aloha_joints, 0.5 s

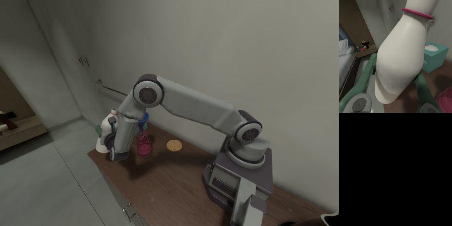R joints -40 61 96 64 -68 6, 539 220 216, 93 -30 -20, -35 -82 -44, 78. Camera 53 388 569, 51 -69 -52, -80 -59 0
[-0.702, 1.065, 1.680, 1.115, -1.179, 0.109, 0.78]

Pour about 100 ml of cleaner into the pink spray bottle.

[-0.728, 0.925, 1.835, 1.117, -1.234, 0.503, 0.69]
